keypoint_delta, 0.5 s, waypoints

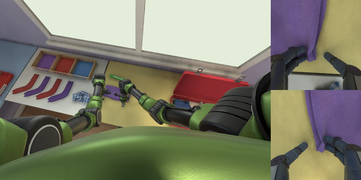R -90 977 270, 0 100 2, 25 -2 97, 39, tips 0 -27 145, 12 27 147, -12 31 146. L -279 978 319, 0 100 2, -25 2 -97, 40, tips 0 27 145, 12 -31 146, -12 -28 146. Base. Head -6 69. Camera 1001, 0 93 36, 100 0 0

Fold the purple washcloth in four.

R498498495501500502499501494t500500500i500498500m500497500 L498498494501499503499500495t500500500i500504500m500501501 B500500500 E501500
